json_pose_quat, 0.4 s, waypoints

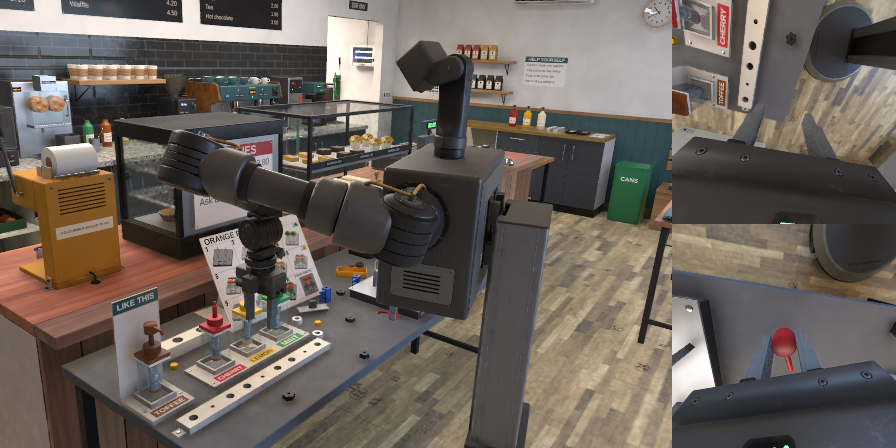R 267 -469 61, 1 0 -100, -12 99 0, 30. L 417 120 275, 0 0 -100, -98 21 0, 53. Base. Camera -165 1132 856, 36 -89 -29, -92 -38 3
{"right": {"position": [0.267, -0.469, 0.061], "rotation": [0.006, -0.059, 0.998, 0.000], "gripper": 0.030}, "left": {"position": [0.417, 0.120, 0.275], "rotation": [0.003, -0.628, 0.778, -0.001], "gripper": 0.053}, "base": [0.000, 0.000, 0.000]}

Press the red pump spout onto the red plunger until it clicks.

{"right": {"position": [0.331, -0.395, 0.108], "rotation": [0.003, -0.296, 0.955, -0.002], "gripper": 0.016}, "left": {"position": [0.418, 0.121, 0.274], "rotation": [0.003, -0.628, 0.778, -0.002]}, "base": [0.000, 0.000, 0.001]}
